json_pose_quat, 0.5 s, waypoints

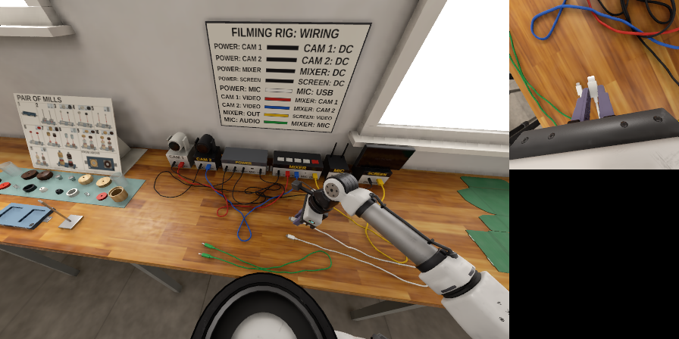R 574 -106 917, 8 31 -95, 96 -26 -1, 15. Base. Camera 251 10 1466, 71 8 -70, 12 -99 0
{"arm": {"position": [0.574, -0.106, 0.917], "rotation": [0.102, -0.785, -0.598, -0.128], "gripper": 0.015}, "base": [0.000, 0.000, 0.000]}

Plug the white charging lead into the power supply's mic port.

{"arm": {"position": [0.655, -0.018, 0.935], "rotation": [0.058, -0.917, -0.362, -0.160], "gripper": 0.000}}
